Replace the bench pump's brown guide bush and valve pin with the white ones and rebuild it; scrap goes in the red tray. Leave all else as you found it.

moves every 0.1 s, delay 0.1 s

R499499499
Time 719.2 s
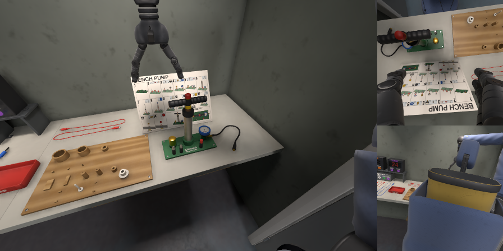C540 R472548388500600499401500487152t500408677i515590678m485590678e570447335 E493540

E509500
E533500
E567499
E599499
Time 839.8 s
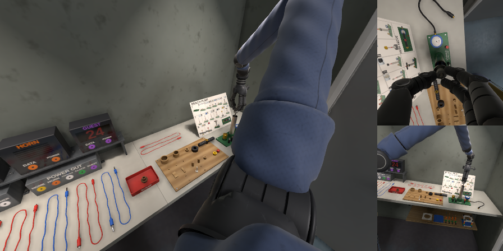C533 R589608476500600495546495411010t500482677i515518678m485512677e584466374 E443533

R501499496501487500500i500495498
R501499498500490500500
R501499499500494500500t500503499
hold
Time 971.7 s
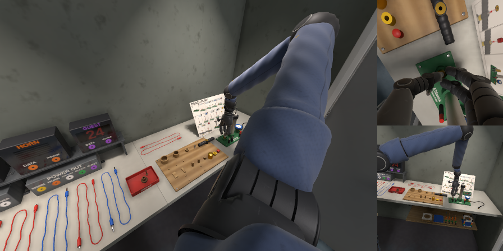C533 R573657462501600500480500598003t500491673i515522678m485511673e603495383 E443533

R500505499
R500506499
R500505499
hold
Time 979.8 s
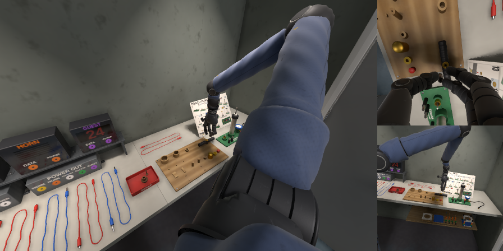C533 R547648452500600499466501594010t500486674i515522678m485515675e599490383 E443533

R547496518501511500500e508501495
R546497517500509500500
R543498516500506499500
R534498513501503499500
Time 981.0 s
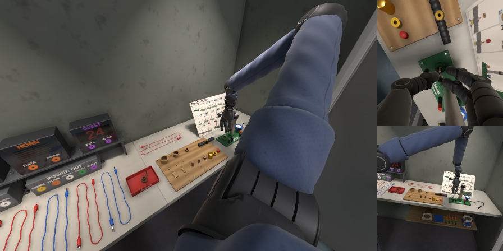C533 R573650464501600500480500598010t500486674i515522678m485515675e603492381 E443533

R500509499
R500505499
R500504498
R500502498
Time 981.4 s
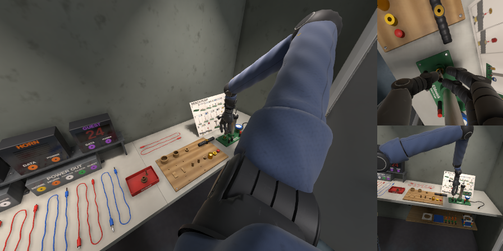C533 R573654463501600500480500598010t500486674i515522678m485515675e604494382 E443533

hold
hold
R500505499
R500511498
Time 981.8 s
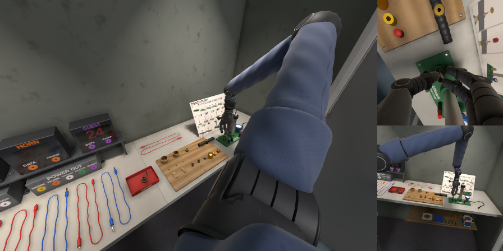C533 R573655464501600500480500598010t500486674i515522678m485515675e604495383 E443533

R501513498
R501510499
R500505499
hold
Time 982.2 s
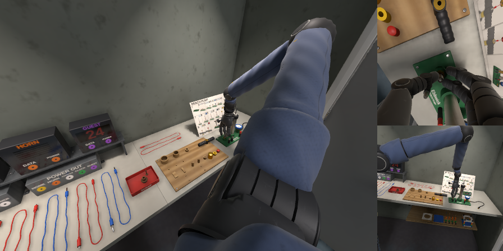C533 R573661463500600500480500598010t500486674i515522678m485515675e604499385 E443533

hold
hold
Rt500501499m500497499
Rt500501500m500499500
Rt500499500i500501500m500501500
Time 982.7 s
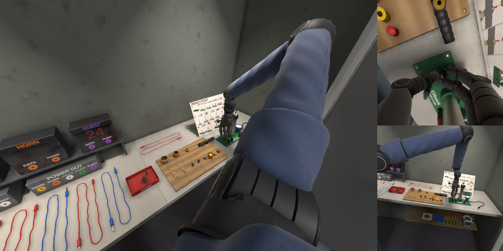C533 R573661463501600500480500598011t500486674i515522678m485515675e604499385 E443533

Rt500497500i500503500m500503500
Rt500496500i500505500m500504500
Rt500491501i500507500m500507501
Rt500487502i500507500m500510502
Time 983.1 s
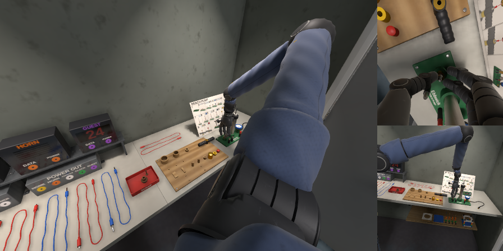C533 R573661463501600500480500598019t500482674i515527678m485519676e604499385 E443533

Rt500488502i500504500m500510502
Rt500491501
Rt500495501m500504501
hold
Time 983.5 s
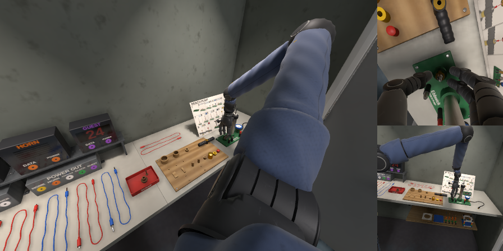C533 R573661463501600500480500598039t500469676i515531678m485529678e604499385 E443533

Rm500502500
hold
Rm500501500
R500493499e497500502
R500482499e496493499
R497473493
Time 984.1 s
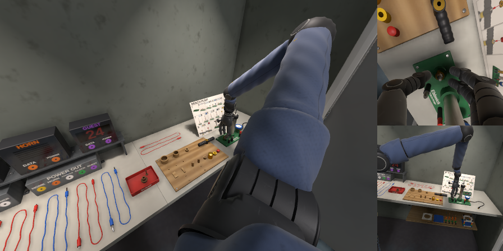C533 R573657463501600500480500598040t500468676i515531678m485531678e603496384 E443533

R489470481500497500500
R480474469500494501500
R474481461500491500500
R472489457499489500500e497485492
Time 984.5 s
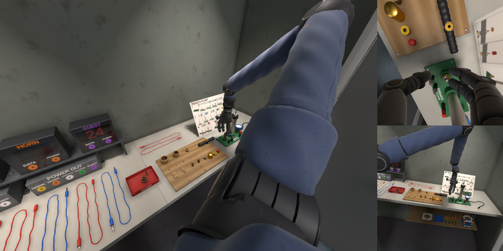C533 R565647452501600501471499596040t500468676i515531678m485531678e604485377 E443533

R470496456499489500500e496489495
R470501456499489500500e498494497
R471505455499489500500e499499500
R472507456499489501500e498502503
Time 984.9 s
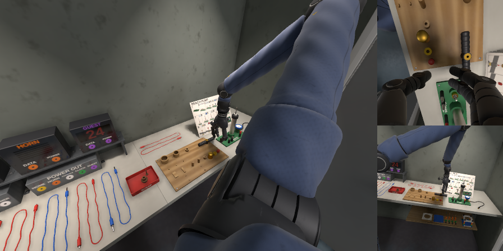C533 R552647433501600501455500590040t500468676i515531678m485531678e603480374 E443533

R472510458499489501500
R475510462500490500500
R481508471500492500500
R488505481499494501500
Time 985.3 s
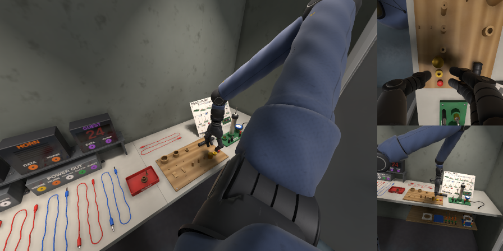C533 R542652417501600501443500582040t500468676i515531678m485531678e602482376 E443533

R494502490
hold
R500498499
hold
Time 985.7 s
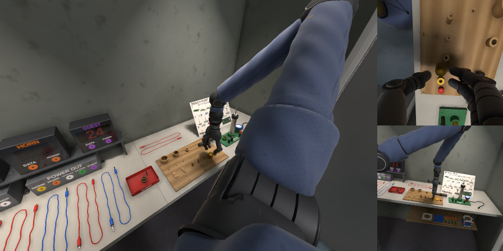C533 R540653415500600500440500580040t500468676i515531678m485531678e602483377 E443533

R500502499
R501512499
R501519499
R501520499
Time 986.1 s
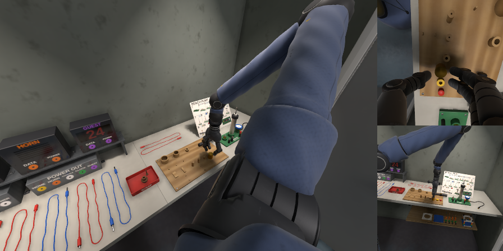C533 R540658415500600500441500580040t500468676i515531678m485531678e602487380 E443533

R501516499
R501507499
hold
hold
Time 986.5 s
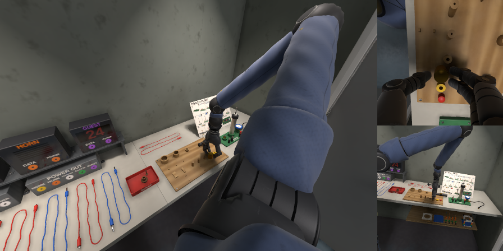C533 R540662414500600500441500580040t500468676i515531678m485531678e602490381 E443533

hold
Rt500505500i500495500m500495500
hold
Rt500505500i500495500
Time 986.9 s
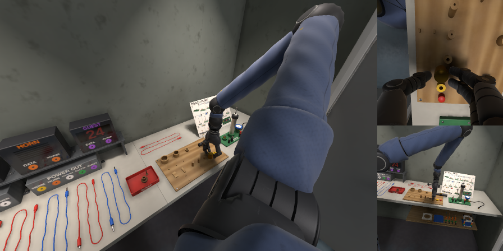C533 R540662415500600500441500580034t500471676i515528678m485528678e602490382 E443533

Rt500505500i500495500m500495500
Rt500505500i500495500m500495500
Rt500505500i500495500
Rt500501500i500499500m500499500
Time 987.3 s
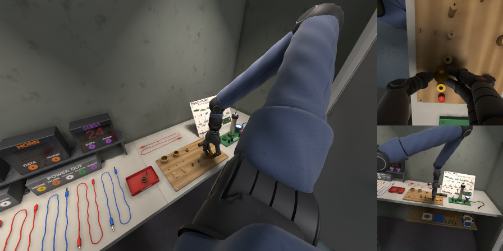C533 R540662415500600500441500580026t500476677i515524679m485523678e602490382 E443533

Rt500505498i500496498m500497499
Rt500510496i500492497m500493497
Rt500515494i500488496m500489496
R500496499
R500489499
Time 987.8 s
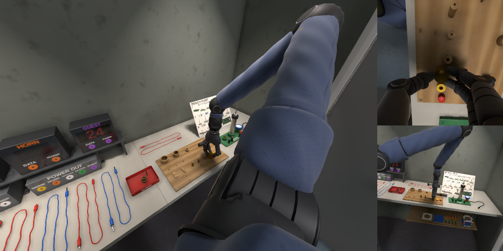C533 R540662415500600500441500580023t500477676i515523678m485522677e602490381 E443533

R500481499
R500475498i500488496e497484491
R500474498
R500479498
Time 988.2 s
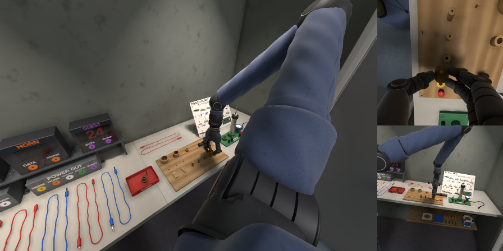C533 R540654415500600500440500580023t500477676i515523678m485522677e602483377 E443533

R500486499
hold
hold
R501498499
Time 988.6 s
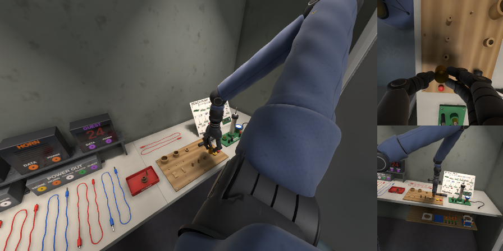C533 R540650415500600500441500580023t500477676i515523678m485522677e602481375 E443533

hold
hold
R506495507501500499500
R513492518
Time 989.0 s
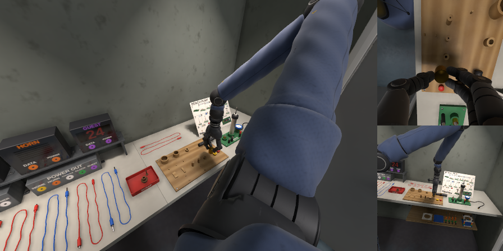C533 R541650415500600500440500580023t500477676i515523678m485522677e602480375 E443533

R520489527
R524488533
R527487536
R528487537500499500500e497499501
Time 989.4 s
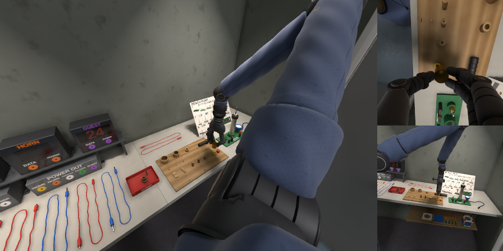C533 R550646428500600500440500580023t500477676i515523678m485522677e603478373 E443533

R528488537501492500500e493498504
R528489538501483499500e491500507
R528491538501475499500e487502511
R528495538500468500500e483503514
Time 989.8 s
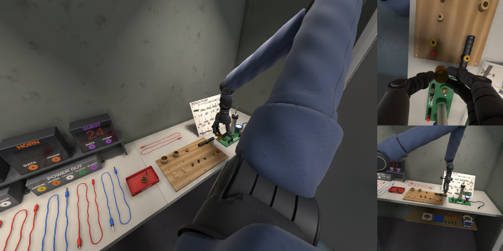C533 R562642446500600500427500568023t500477676i515523678m485522677e598476374 E443533

R528502537501466499500e482508519
R526509534501465499500e483514522
R518516524501465500500e484516523
R510521513501466500500
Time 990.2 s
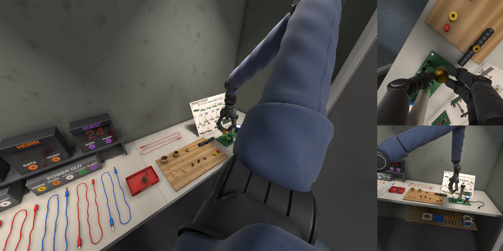C533 R573644462500600499403500523023t500477676i515523678m485522677e590479382 E443533

R504521504501472499500
R501517499501479499500
R499508498501489500500
R500501498
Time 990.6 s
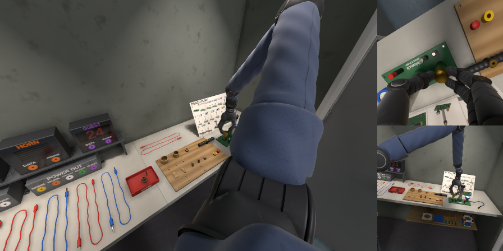C533 R575654464501600500401501484023t500477676i515523678m485522677e587483386 E443533

hold
hold
R500500498
R500502498
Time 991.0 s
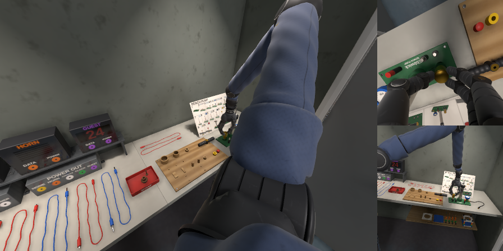C533 R575654464500600500401500484023t500477676i515523678m485522677e587483386 E443533

R500502498
R500500498
R500499497
R501499497
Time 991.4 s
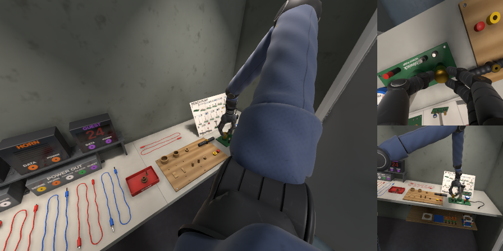C533 R575655463500600500401500484023t500477676i515523678m485522677e587484386 E443533

R502498498
R503499499
R502499501
R500499501
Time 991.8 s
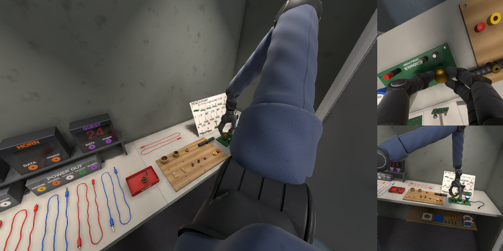C533 R576656463500600500401500484023t500477676i515523678m485522677e587484387 E443533

R499499501
R498498500
R497497499
R497498498
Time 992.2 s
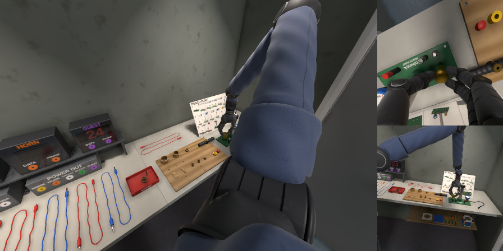C533 R575656464500600500401500484023t500477676i515523678m485522677e587485387 E443533

R499498496
R500498496
R501498496
R502499497
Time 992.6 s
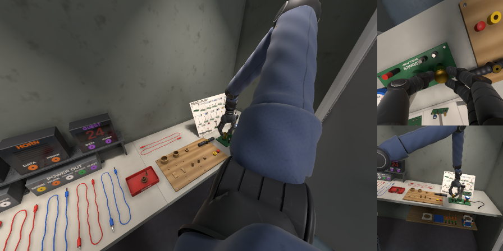C533 R575656463501600500401501484023t500477676i515523678m485522677e587484387 E443533

R502498498
R502498500
R502498501
R501498501
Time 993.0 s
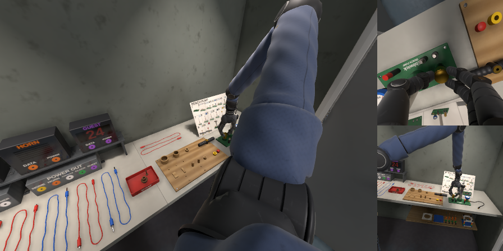C533 R576656464500600500401500484023t500477676i515523678m485522677e588485387 E443533

R499498501
R498498500
R498499499
R498499498
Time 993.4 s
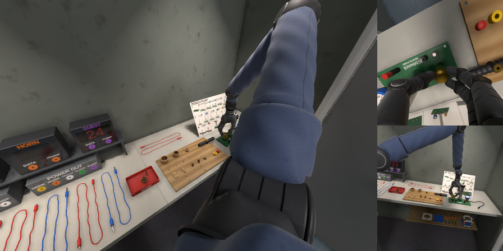C533 R575656464500600500401500484023t500477676i515523678m485522677e587485387 E443533

R498498496
R499498496
R500498498
R501499499
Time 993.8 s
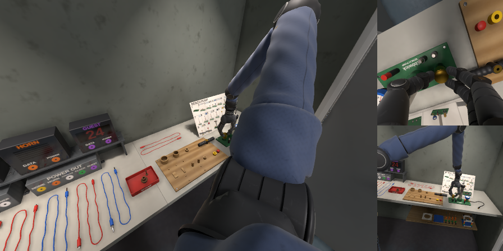C533 R575657463501600500401501484023t500477676i515523678m485522677e587485387 E443533

R501499499
hold
hold
R500499498
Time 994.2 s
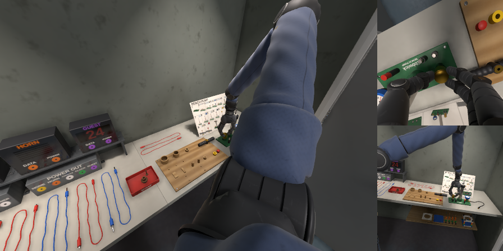C533 R575657464501600500401501484023t500477676i515523678m485522677e587485387 E443533

R500501498500503500500
R500500498500521500500e509512502
R500499496500541501500
R500499496500550501500e525520497
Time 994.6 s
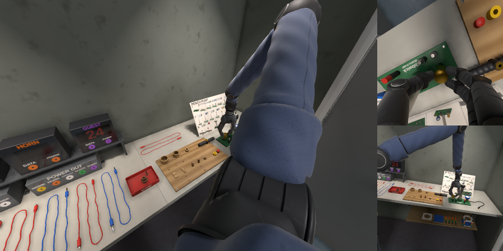C533 R575657464501600500400501506023t500477676i515522677m485521677e592488386 E443533

R500499496500553500500e522520498
R499499496500553500500e521521499
R498499496500552501500e521522499
R498499496500552501500e519522499
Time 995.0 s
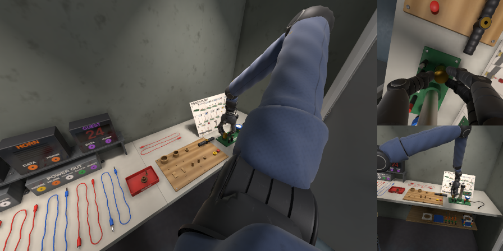C533 R575657463500600500434500575023t500477676i515522677m485522677e602494383 E443533

R498499497500551500500e517522500
R498499497500551500500
R498499498500551501500
R498499498500538501500
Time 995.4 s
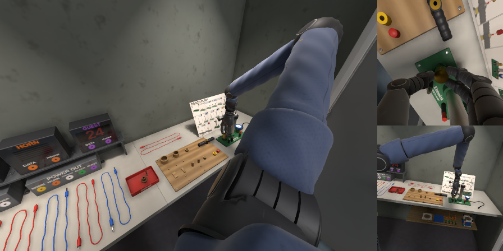C533 R574657463500600501506499600023t500477676i515523677m485522677e610501381 E443533

R499499498500517500500
hold
hold
R499499498500499500500t500509497i500492498m500493498
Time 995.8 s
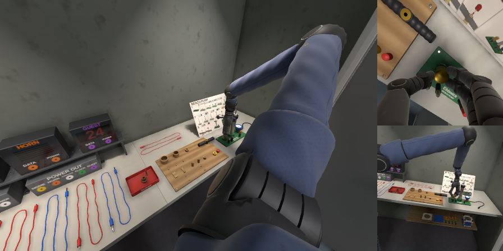C533 R574657463500600501530499595023t500478676i515523677m485522677e611502381 E443533

R499499498500496500500t500503499i500498499m500498499
R500498498500489500500t500499500i500501500m500501500
R500498498500480500500t500497500i500502500m500502500
R500497499500466499500t500496500i500502500m500503500e486493507
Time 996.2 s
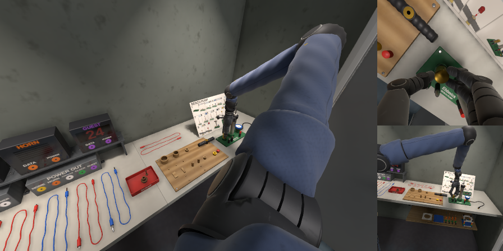C533 R574657463500600501519499598026t500477676i515525678m485524678e610501381 E443533

R500496499500455499500i500502500
R501496499499450499500t500498500m500502500
R502496499500449500500e480489508
R502497500500449500500t500499500
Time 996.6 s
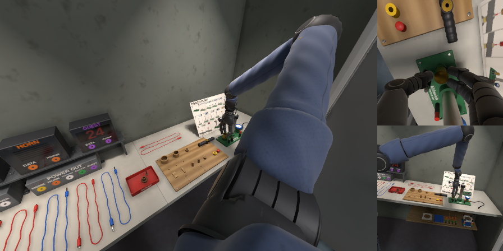C533 R574656463501600500453500588032t500473676i515527678m485527678e602494383 E443533

R501498499500449500500t500498500i500501500
R501499500500450500500m500501500
R501500500500450499500e476493511
R500500500500455499500t500499500
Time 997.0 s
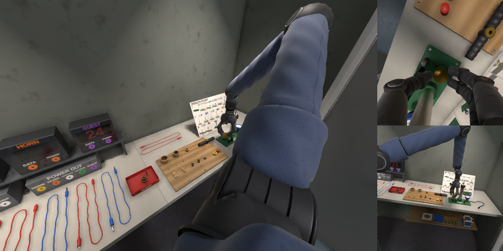C533 R575656463500600500405500530034t500471676i515528678m485528678e592488386 E443533

R500499500500464500500
R500499499500477500500
R500499499501490500500
hold
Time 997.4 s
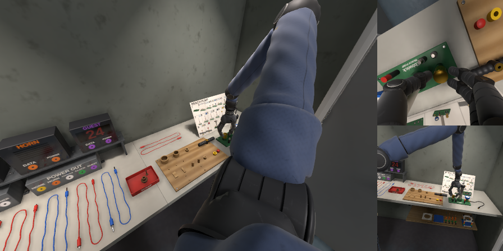C533 R575657464501600500401501484035t500471676i515528678m485528678e587485387 E443533

hold
Rt500504500i500495500m500496500
R500498498t500511500i500489500m500489500
Ri500489500m500489500
